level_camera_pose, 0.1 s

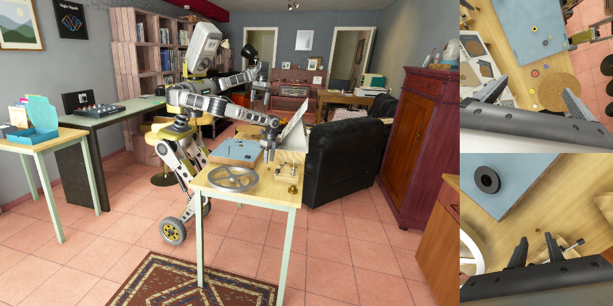R 219 521 1213, 0 100 0, 75 0 66, 35. L 189 278 1580, -9 99 -8, -62 0 79, 110. Base. Camera 581, 1 37 93, 100 -2 0
R555630553500600500575500566035 L547570645491599492438500579110 B500500500

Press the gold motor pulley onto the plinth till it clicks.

R555631553500600500575500566035 L548569647491599490426500568110
